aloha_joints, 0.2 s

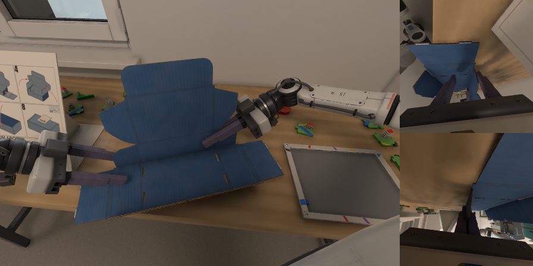R joints 64 64 -80 88 -35 59 -84, 477 -182 38, 6 88 -46, -99 12 10, 3. L joints 67 49 -75 98 -67 54 -54, 476 60 36, 3 -76 -65, 100 3 0, 64. Torso joints 253. Base. Camera 145 -29 443, 65 -26 -71, -37 -93 0
[1.162, 0.858, -1.312, 1.713, -1.177, 0.945, -0.941, 0.50, 1.118, 1.124, -1.400, 1.542, -0.607, 1.022, -1.459, 0.02, 0.253, 0.000, 0.000, 0.000]

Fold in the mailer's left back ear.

[1.156, 0.891, -1.334, 1.847, -1.241, 0.882, -0.834, 0.50, 1.113, 1.125, -1.399, 1.543, -0.606, 1.020, -1.470, 0.00, 0.253, 0.000, 0.000, 0.000]
